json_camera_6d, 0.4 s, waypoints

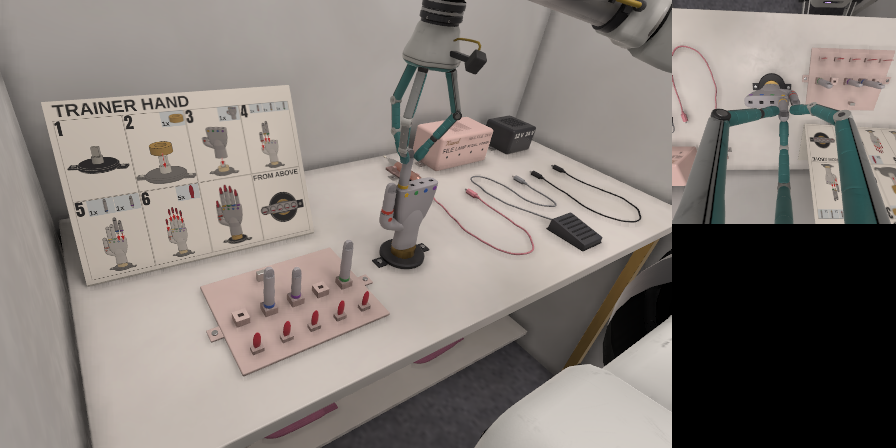R 122 -117 714, -12 82 56, -99 -7 -11, 18, tips 0 -15 198, 14 8 199, -13 8 199. Camera 525, 8 -82 -56
{"arm": {"position": [0.122, -0.117, 0.714], "rotation": [0.048, 0.566, -0.823, -0.992, -0.069, -0.106], "gripper": 0.018, "thumb": [0.000, -0.015, 0.198], "index": [0.014, 0.008, 0.199], "middle": [-0.013, 0.008, 0.199]}}

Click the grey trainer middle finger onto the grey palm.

{"arm": {"position": [0.085, -0.128, 0.670], "rotation": [0.194, 0.567, -0.800, -0.975, 0.024, -0.219], "gripper": 0.024, "thumb": [0.000, -0.019, 0.199], "index": [0.016, 0.009, 0.199], "middle": [-0.016, 0.010, 0.199]}}
